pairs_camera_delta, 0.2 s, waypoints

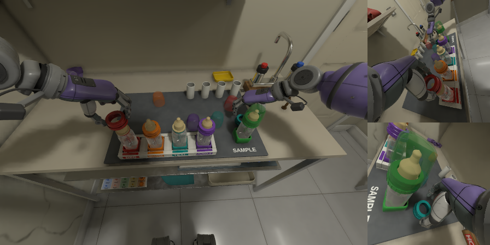R 255 -32 566, 1 61 80, -88 -38 29, 64, tips 15 7 124, 24 86 126, 6 87 126, -10 40 66. L -192 -13 380, -1 58 82, -83 45 -33, 44, tips 14 -18 124, 25 -77 126, 7 -76 125, -10 -43 56. Base. Head -3 53. Camera 489, 0 -61 -80

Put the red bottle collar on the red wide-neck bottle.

R: position x=+0 y=+0 z=+0 thumb thumb_x=-1 thumb_y=-1 thumb_z=+0 index index_x=+0 index_y=+0 index_z=+0 middle middle_x=+0 middle_y=+0 middle_z=+0 ring ring_x=+0 ring_y=+0 ring_z=+0 | L: position x=+0 y=+15 z=+20 rotation rx=+0.1 ry=+0.0 rz=+0.0 grip=-15 thumb thumb_x=+2 thumb_y=-17 thumb_z=-3 index index_x=-1 index_y=+10 index_z=-1 middle middle_x=+0 middle_y=+9 middle_z=-2 ring ring_x=+0 ring_y=+1 ring_z=+0 | base forward=+0 left=+0 turn_left=+0.0
